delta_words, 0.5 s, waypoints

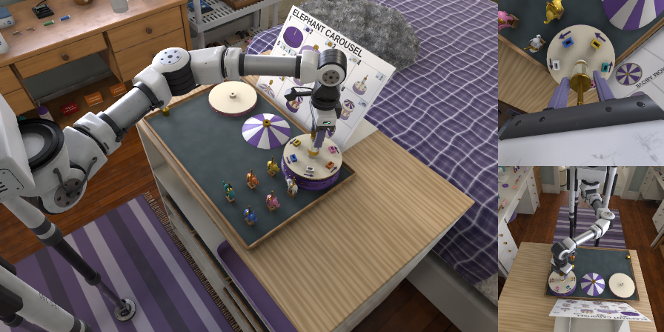R 185 715 666, 0 100 0, -3 0 100, 45. Base. Camera 858, 0 79 62, 100 0 0

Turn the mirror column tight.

R right 0 ccw 12 open 1 B500500500
